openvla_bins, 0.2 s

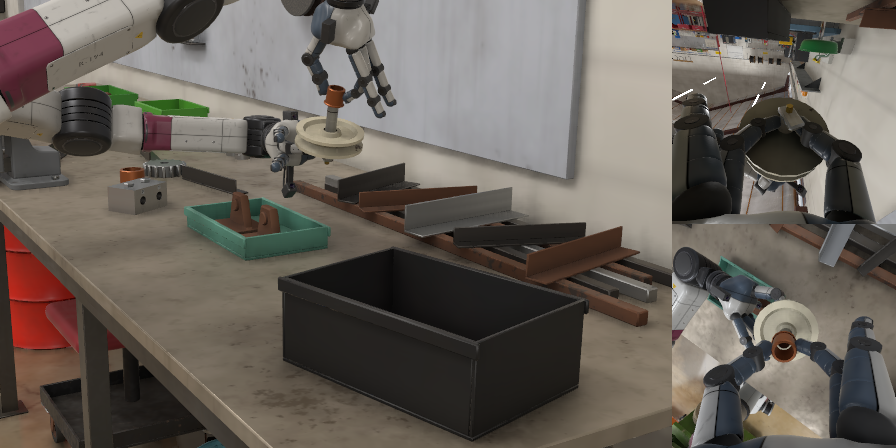R 1 -211 1527, -8 81 58, 89 33 -33, 24, tips 0 -22 144, 23 83 144, 0 20 146, -23 86 142. L -19 -122 1576, 50 16 -85, 87 -11 49, 11, tips 0 18 144, 23 -89 140, 0 -10 145, -23 -82 144. Camera 470, 1 -97 -25

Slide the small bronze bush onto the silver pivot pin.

127 132 130 128 128 128 18 128 128 128 128 128 128 128 128 128 128 128 128 128 128 128 128 128 128 1 128 128 128 128 128 128 128 127 129 128 128 128
